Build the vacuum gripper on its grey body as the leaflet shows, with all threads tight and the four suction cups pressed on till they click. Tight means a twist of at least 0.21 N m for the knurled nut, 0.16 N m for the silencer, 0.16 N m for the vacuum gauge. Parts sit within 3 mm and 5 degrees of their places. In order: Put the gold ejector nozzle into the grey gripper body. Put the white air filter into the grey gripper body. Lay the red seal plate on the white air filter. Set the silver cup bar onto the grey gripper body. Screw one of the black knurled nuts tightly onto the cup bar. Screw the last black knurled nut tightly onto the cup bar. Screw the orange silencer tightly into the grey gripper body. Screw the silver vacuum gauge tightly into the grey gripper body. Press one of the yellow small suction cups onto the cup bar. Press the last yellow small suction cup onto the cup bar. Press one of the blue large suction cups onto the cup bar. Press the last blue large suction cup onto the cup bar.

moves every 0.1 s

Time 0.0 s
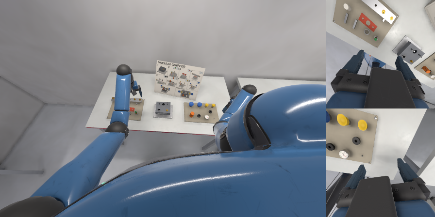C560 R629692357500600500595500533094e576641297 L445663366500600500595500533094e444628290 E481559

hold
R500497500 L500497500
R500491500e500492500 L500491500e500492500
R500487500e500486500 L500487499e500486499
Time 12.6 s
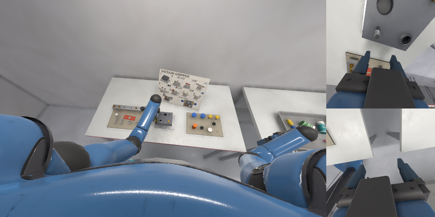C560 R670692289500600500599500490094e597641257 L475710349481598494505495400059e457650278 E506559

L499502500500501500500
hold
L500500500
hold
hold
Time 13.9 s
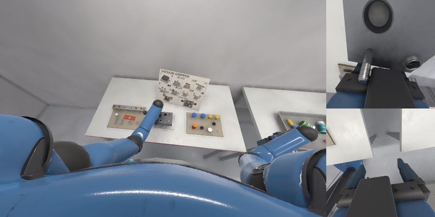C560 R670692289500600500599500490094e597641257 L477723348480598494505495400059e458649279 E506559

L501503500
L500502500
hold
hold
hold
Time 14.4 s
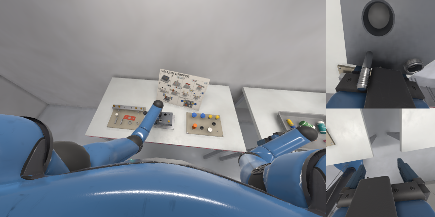C560 R670692289500600500599500490094e597641257 L477724348481598494504495400059e458649280 E506559

L501499500501500496500
L503499500502500491500
L503498500502500487500
L504498501502500485500
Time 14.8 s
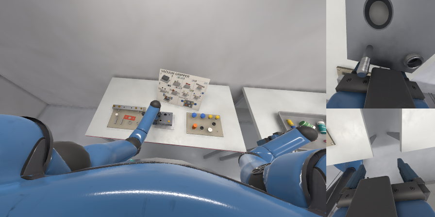C560 R670692289500600500599500490094e597641257 L478724348492600496504496400060e456650277 E506559

L506498501503500484500
L505500499503500485500
L504501500502500486500
L502501501502500488500
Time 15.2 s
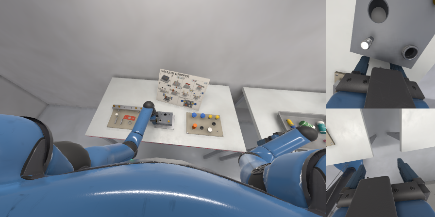C560 R670692289500600500599500490094e597641257 L480723349512599500504499400059e451652273 E506559

L501501501
L500500500500500498500
hold
hold
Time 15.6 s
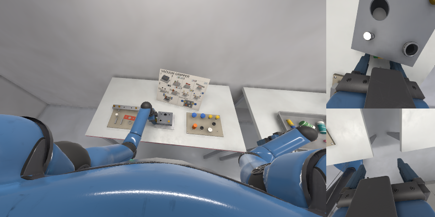C560 R670692289500600500599500490094e597641257 L481724349521598501504500400059e451652272 E506559

L500500500500500500460
L500500500500500500460
L500500500500500500460
L500500499500500500460
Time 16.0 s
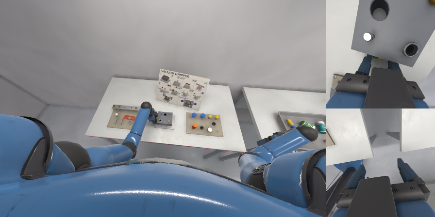C560 R670692289500600500599500490094e597641257 L481724349521598501504500400042e450652272 E506559

L500500499500500500460
L500500500500500500490
L500500500500500500490
L499500500500500500490
hold
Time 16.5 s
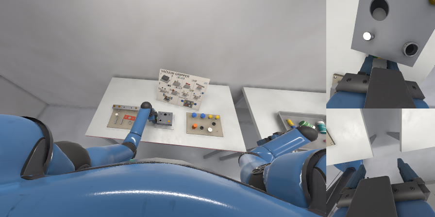C560 R670692289500600500599500490094e597641257 L480724349521598501504500400041e450652272 E506559

hold
hold
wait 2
L497491500
L493483499500499500500
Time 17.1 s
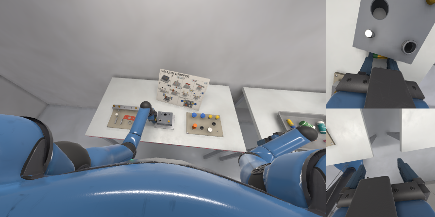C560 R670692289500600500599500490094e597641257 L479721349521598501504500400041e450652271 E506559

L491481497499495501500
L490484494498490502500
L491489492497486502500
L492495490497484502500
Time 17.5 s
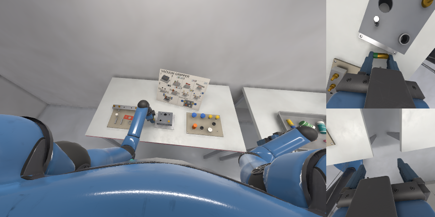C560 R670692289500600500599500490094e597641257 L476715346518598501520497402041e449653268 E506559

L493497490497483503500
L493498490496483503500
L494498490497483503500
L493498490497483503500
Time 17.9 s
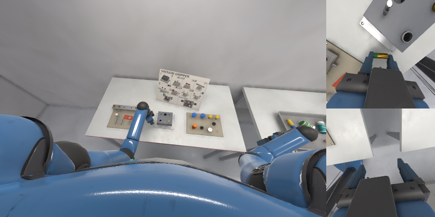C560 R670692289500600500599500490094e597641257 L473714341514599501545494411041e448654263 E506559

L493498490497482503500
L493497490498482502500
L493498490498483503500
L493499489498483503500
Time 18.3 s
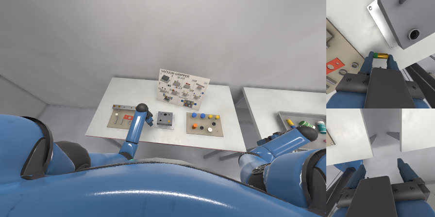C560 R670692289500600500599500490094e597641257 L469714337509600500568494427041e447655259 E506559

L495501489498483502500
L497503488499482502500
L497505488499482503500
L498505488499483502500
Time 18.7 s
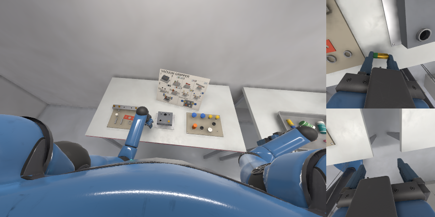C560 R670692289500600500599500490094e597641257 L468715332505600500585496448041e446655254 E506559

L498505487499483502500
L497505487499482502500
L497506487499482502500
L498506488499483502500
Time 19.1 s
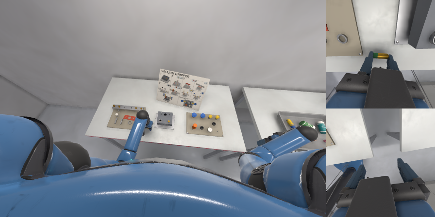C560 R670692289500600500599500490094e597641257 L467718326502600500596498473041e445655249 E506559

L498506489499485502500
L498506491500487502500
L499510494500492501500
L500514497500496500500
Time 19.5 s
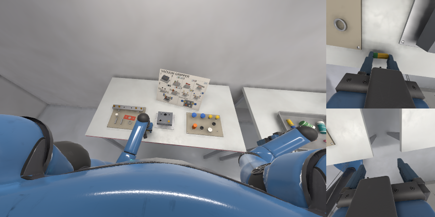C560 R670692289500600500599500490094e597641257 L466722323500600500599500489041e445655247 E506559

L500512499
L500507500
L500503500
L500501500
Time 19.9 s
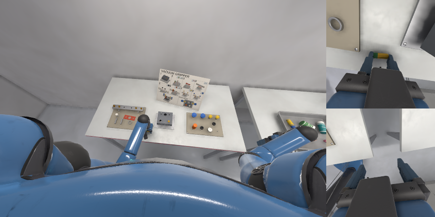C560 R670692289500600500599500490094e597641257 L466725323500600500599500490041e445655247 E506559

hold
hold
hold
L500500500500500500513
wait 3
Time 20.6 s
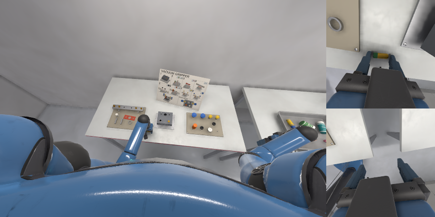C560 R670692289500600500599500490094e597641257 L466725323500600500599500490054e445655247 E506559

hold
hold
L499497500
L499492500
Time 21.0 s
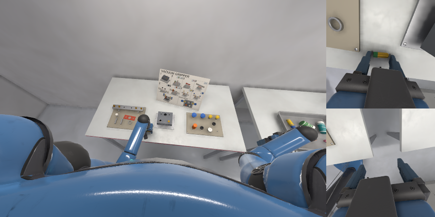C560 R670692289500600500599500490094e597641257 L466724323500600500599500490054e445655247 E506559

L500487499
L500484499
L500486500
L500491500
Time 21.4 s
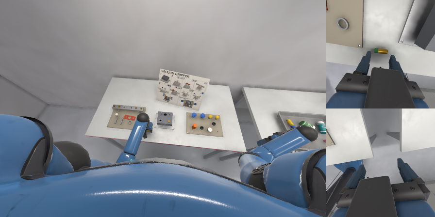C560 R670692289500600500599500490094e597641257 L466718323500600500599500490054e444655246 E506559

L500495500
L500497500
hold
hold
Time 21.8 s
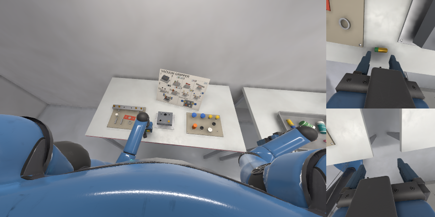C560 R670692289500600500599500490094e597641257 L466717323500600500599500490054e444655246 E506559

hold
hold
L499499501502504499482
L499498501503508497500
L499497501504510495500
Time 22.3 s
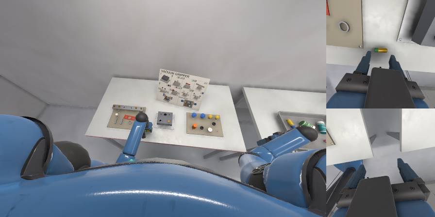C560 R670692289500600500599500490094e597641257 L466716323504600503598497482054e444655245 E506559

L498497502505511495500
L498497501505511495500
L498497502505512494500
L498498502505513494500
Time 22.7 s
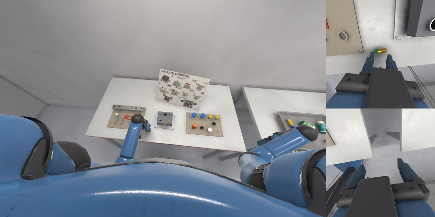C560 R670692289500600500599500490094e597641257 L465715324513599509593491464036e444655241 E506559

L498498501505514494500
L499497502506514494500
L498497502506514493500
L498498501506515493500
